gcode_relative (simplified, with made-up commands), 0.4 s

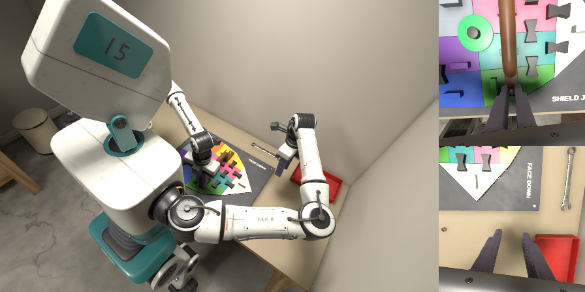R 490 -320 137, 0 0 -100, 100 -8 0, 40. L 271 -88 56, -1 0 -100, 15 -99 0, 12. Base. Camera -92 -421 882, 52 38 -76, 63 -78 5

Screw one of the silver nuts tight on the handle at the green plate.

T2 G91 G1 X-0.3 Y-0.7 Z0.0 A0.0 B0.0 C-47.3 S0.3
